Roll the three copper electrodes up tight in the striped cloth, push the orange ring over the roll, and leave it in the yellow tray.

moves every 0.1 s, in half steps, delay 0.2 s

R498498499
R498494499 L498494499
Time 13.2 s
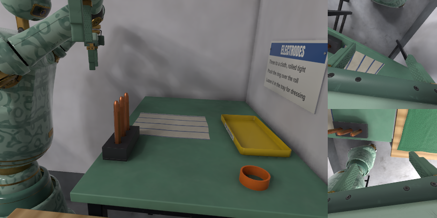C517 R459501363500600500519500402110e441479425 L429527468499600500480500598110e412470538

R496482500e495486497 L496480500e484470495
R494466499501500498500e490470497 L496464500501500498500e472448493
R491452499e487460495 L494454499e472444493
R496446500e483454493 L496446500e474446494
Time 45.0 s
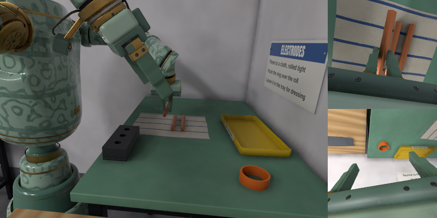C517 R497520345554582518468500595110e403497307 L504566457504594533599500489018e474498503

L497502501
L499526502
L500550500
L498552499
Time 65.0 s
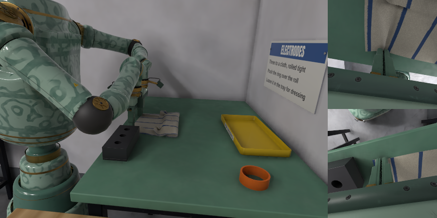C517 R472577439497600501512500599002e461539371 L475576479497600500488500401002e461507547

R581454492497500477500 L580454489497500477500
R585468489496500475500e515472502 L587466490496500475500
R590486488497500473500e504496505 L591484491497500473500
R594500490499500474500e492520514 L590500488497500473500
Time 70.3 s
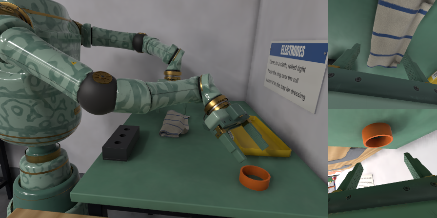C517 R556563364551557436579499562090e466527363 L507568450498598483599500489092e472503521

R506540490 L500534500
R503530495 L499528502
R501526498 L499524502501500498460e499508495
R500524500 L498514499500500500460e499502497
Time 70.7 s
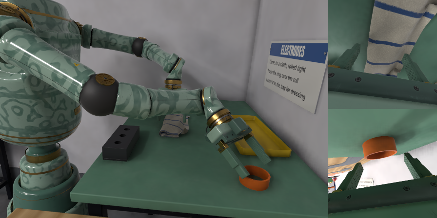C517 R558573361551558436579500562090e466529365 L508577450498598483599500489092e471509519

R497520501500500500462 L498504499500500500460
R497512501 L499502502500500500490
L499502502500500500490
L497500501500500500490
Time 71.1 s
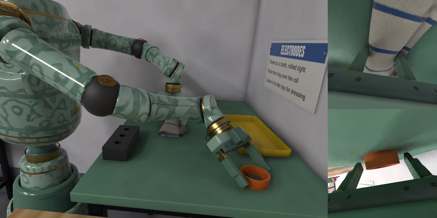C517 R558578361551557436579500562077e466530367 L508579450498598483599500488054e471509519

L497500501500500500490
L499500502500500500490
hold
hold
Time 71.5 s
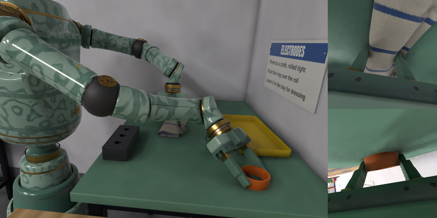C517 R558578361551557436579500562066e466530367 L508580450499598482599499488052e471509519

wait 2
R500472500
R500446500
R496440502
R491446504502500501500
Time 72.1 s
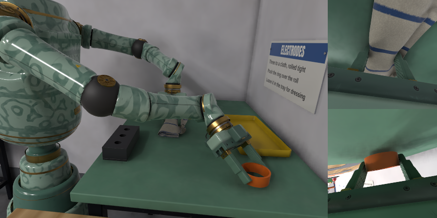C517 R558572361551558436579500562066e466529365 L508580450499598482599499488052e471509519

R478462515517506503500
R463480527534512506500
R453496537543514509500e489506480
R444504541550516510500
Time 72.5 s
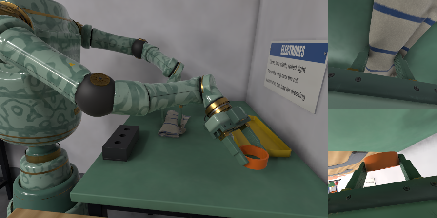C517 R553564364547567442581493558066e464528360 L508580450499598482599499488052e471509519

R439506545551516511500 L498500499
R441506546551516511500
R442504547550516513500 L497494501
R440504548550516513500 L497486501
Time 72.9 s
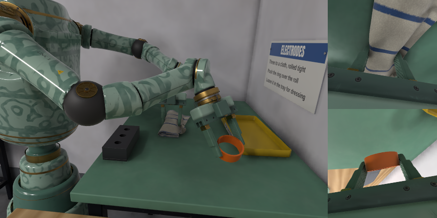C517 R540565374537587467588479544066e460532355 L508580450499598483599499488052e471509519

R439502550551516511500 L500480500
R440500548551516511500 L500478500
R441500549551516511500 L498476499
R440500551553516512500 L498474499
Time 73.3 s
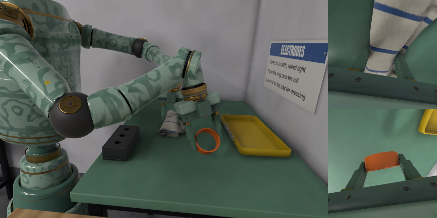C517 R527566385528596499593474524066e454537350 L508577450499598483599499488051e472507520

R441498549553516512500 L498478499502500501490
R443498550551516511500 L500484500502500501490
R443498550551516511500 L498494499499500502460
R456496539542512508500e455534494
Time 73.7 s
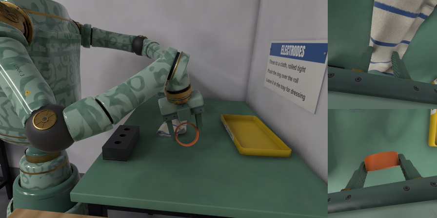C517 R515565395522592532597476502066e445543345 L508572450498599483599500488032e472505520

R481498517 L499502502
R495500504505500503500
hold
hold
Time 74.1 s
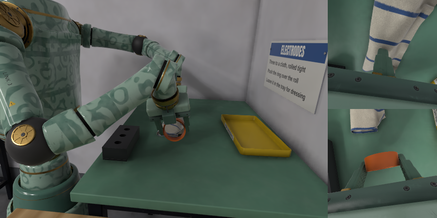C517 R509565400521585548598480493066e439547344 L508572450498598482599500488000e472505520

L497494501500500500520
L497490501500500500540
L498492499501500498540
L498498499501500498526
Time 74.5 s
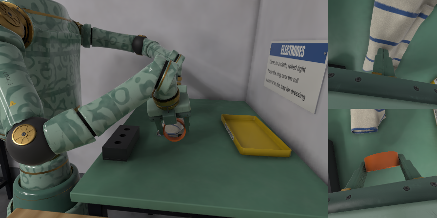C517 R509565400520585548598480493066e439547344 L508572450498598483599500488029e472504520

hold
L497500501500500500536
hold
L500500500
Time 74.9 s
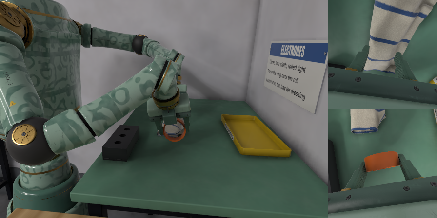C517 R509565400520585548598480493066e439547344 L508571450499599483599500488084e472504520

hold
hold
L497508501
L497518501
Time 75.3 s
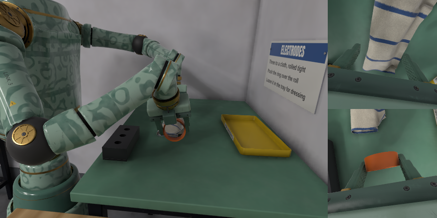C517 R509565400520585548598480493066e439547344 L508572450498599483599500489091e472504520

L500524500
L500526500
L499526502
L497524501500500500460
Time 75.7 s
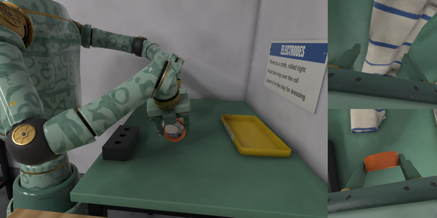C517 R509565400520585548598480493066e439547344 L508577450498599483599500488091e472507519

L500514500500500500460
L500504500500500500460
L499500502500500500490
L499500502500500500490
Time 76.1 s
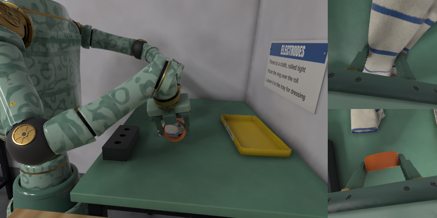C517 R509565400520585548598480493066e439547344 L508580450498599483599500488052e471509519

L500500500500500500490
L500500500500500500490
L498500499500500500490
L498500499500500500490
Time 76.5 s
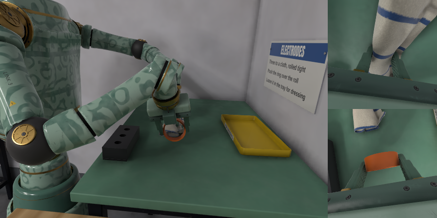C517 R509565400520585548598480493066e439547344 L508580450498599483599500488038e471510519

L500500500500500500490
L500500500500500500490
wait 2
R494508510504502500500 L500496500
R488516521506502501500 L500490500
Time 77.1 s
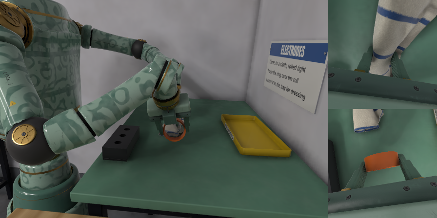C517 R509565400520585548598480493066e439547344 L508580450498599483599500488037e471509519

R486520524509502501500 L498488499
R485520526509502501500 L498486499500500500490
R484520523508502502500 L500486500500500500490
R484518523508502502500 L500484500500500500490
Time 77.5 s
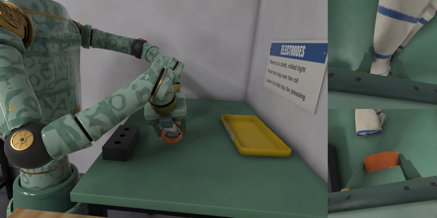C517 R507569405521583552598481491066e436550345 L508579450498599483599500488034e471509519

R491510516504502500500 L497482501500500500490
L497482501
R498498499 L500484500
hold
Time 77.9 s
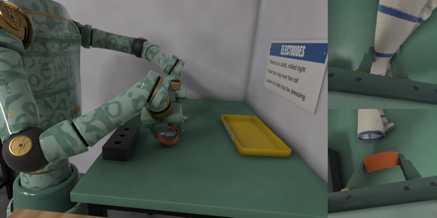C517 R505572409521581555598483489066e433554348 L508576450498598483599500488034e472507520

hold
hold
hold
R502500513 L497492501
R506502526 L497488501
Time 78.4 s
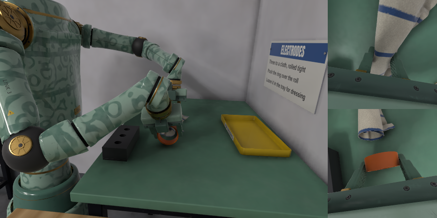C517 R505572409520581555598483489066e433553348 L508575450498599483599500488034e472507519

R507504532 L499486502
R505502528e508510526 L500486500
R503500515 L498490499
R500500504
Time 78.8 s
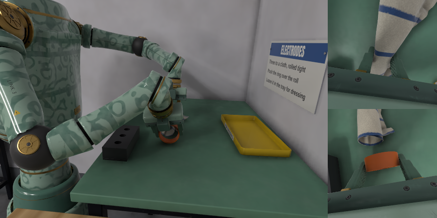C517 R506573414520581555598483489066e436555352 L508574450498599483599500488034e472506520

hold
hold
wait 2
R506498501505482499500 L498490499
R512498503512462500500 L498486499
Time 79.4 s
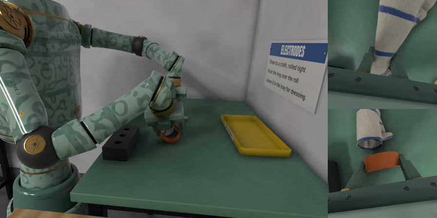C517 R507573415521581555598483489066e436555353 L508574450498599483599500488034e472506520

R514496504512456503500 L500486500
R515496502511456502500 L499488502
R513496501512458500500 L499490502
R511496502512460500500
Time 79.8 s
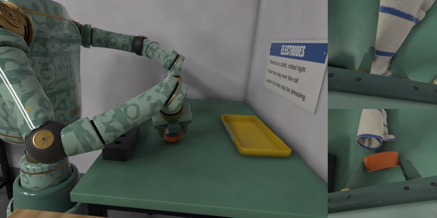C517 R510573416503576565598484515066e444550355 L508572450498599483599500488034e472505520

R506498501507476500500
L497494501
R498498499
hold
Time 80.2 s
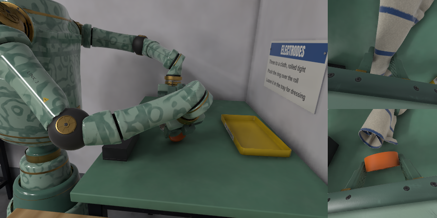C517 R512573416487572569592483536066e450546359 L508572450498598483599500488034e472505520

hold
R506500510
R511498520
R508498526
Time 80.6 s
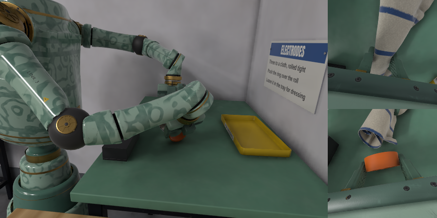C517 R512573416487572568592482536066e451546359 L508572450498599483599500488034e472505520

R499498525
R484498516
R472498509502500501500e480518498
R468498507503500502500
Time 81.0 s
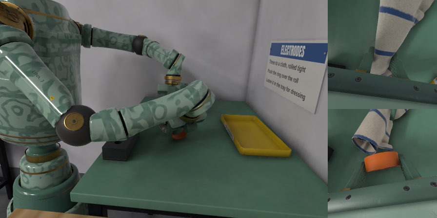C517 R513573422487572568592482536066e452547362 L508572450498599483599500488034e472505520

R468498507503502502500
R471496506503504502500
R475492507502508501500
R483488509500516500500
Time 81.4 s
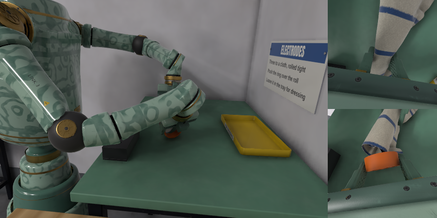C517 R507573423488571570593483534066e446551360 L508572450498599483599500488034e472505520

R491488508497522501500
R494492506493526500500
R494498506489530498500
R494500506487532499500
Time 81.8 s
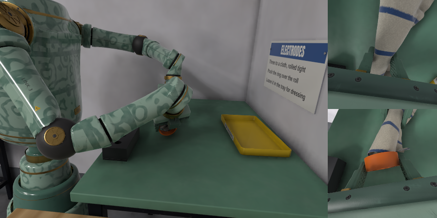C517 R504571425497572570596484521066e442553357 L508572450498599483599500488034e472505520

R494498506485532498500e484510500
R494498506487530499500e486510504
R496498507489528498500e493508508
R503498511493516500500
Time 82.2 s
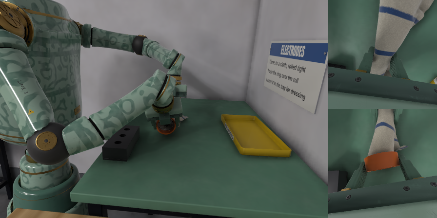C517 R503571426514578561599483498066e438556357 L508572450498599483599500488034e472505520

R507498516497504501500
hold
R501498503
hold
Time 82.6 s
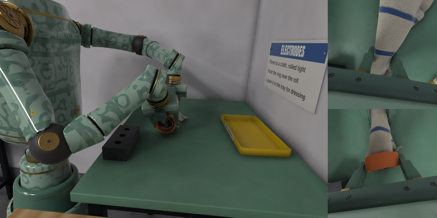C517 R504571429520581556598483489066e439556359 L508572450498599483599500488034e472505520

hold
R495500509
R495500516
R501500519
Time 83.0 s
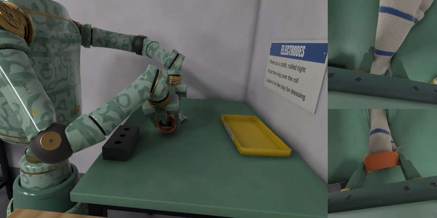C517 R504571429520581556598483489066e439556360 L508572450498599483599500488034e472505520

R507502520
R510502519 L500498500
R511502520 L500502500
R510502522 L497502501
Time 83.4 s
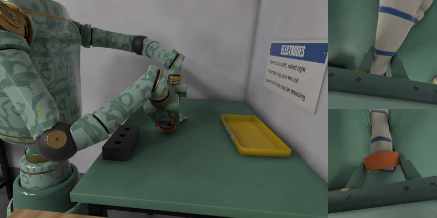C517 R505571434520581556598483489066e441556363 L508572450498599483599500488034e472505520

R508502523 L497502501
R507502525 L499502502
R507502525 L497504501
R507502525 L497504501
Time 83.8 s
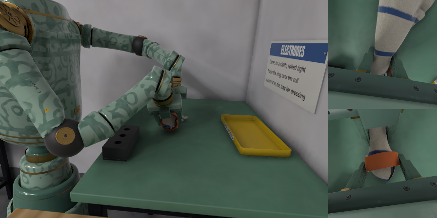C517 R507572439520581556598483489066e443556368 L508573450498599483599500488034e472506520

R507500525 L498502499
R503498515e501502519
hold
hold
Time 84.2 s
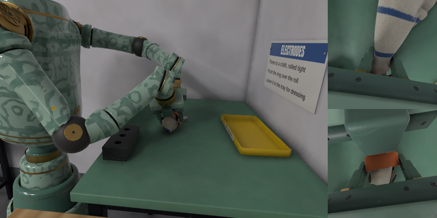C517 R509573444520581556598483489066e445556372 L508575450498599483599500488034e472506519

hold
L499496502
hold
R498500499 L497500501
R498504499 L498510499500500500510
R499504502 L500514500500500500506
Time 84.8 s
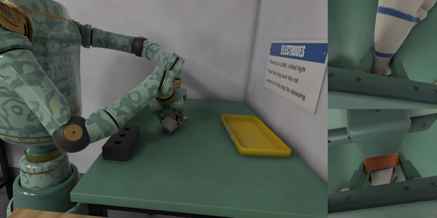C517 R509573444520581556598483489066e444556372 L508575450498599483599500488034e472507520

R500500504500502500510 L499504502500500500536
R499496502500502500503 L498502503
R497496501501500498520 L498502503500500500540
R499498497 L497498501500500500520
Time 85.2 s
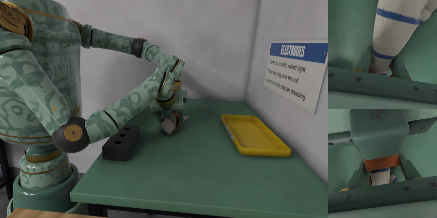C517 R509574444521581555598483488077e444556373 L508577450498599483599500488056e471508519

L500492500
R497500485501500503500 L500490500
R493504461500500507500 L498490499
R492506447500500512500 L498492487499500497500
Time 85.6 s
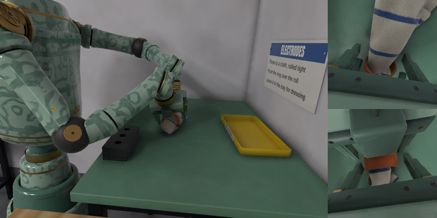C517 R509574443521580556598483489088e444556372 L508576450498599483599500488091e471507520

R490506446502500513496 L496494475500500493500
R494512459502500508500 L495496469499500490500
R495522481501500503460 L498496468498500487460
R499518495499500502460 L497496477499500490500
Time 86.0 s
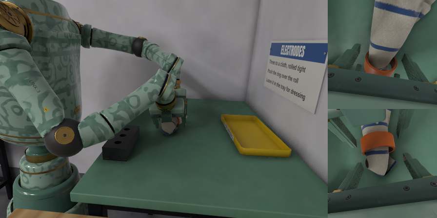C517 R507575432515581556599490488083e442555364 L507575447502598483599496488091e472507518

R499506497500500500460 L498494492
R499498497500500500490
R498498499498500499492
R497498501498500499490
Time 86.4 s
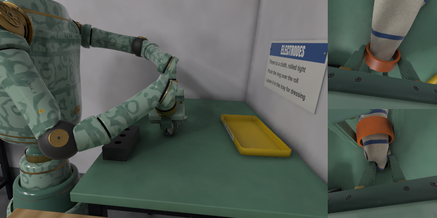C517 R507578431514581556599492488019e441556363 L507574443507598482599491488067e472506516

R499498502500500500490
R500498500500500500495
hold
hold
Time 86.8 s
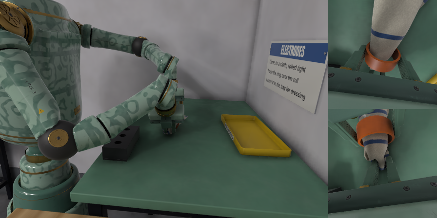C517 R507578431514582556599491488004e441556363 L507574443507598482599491488067e472506516

hold
hold
hold
L498496499
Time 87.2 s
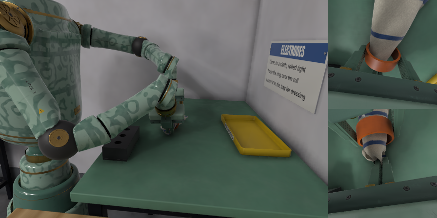C517 R507578431514582556599491488004e441556363 L507574443507598482599491489067e472506516

L498494499
hold
L498494499
hold
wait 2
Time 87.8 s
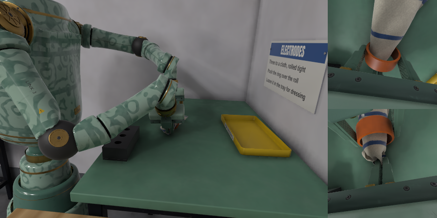C517 R507578431514582556599491488004e441556363 L507574443507598482599491488067e472506516

hold
hold
hold
hold
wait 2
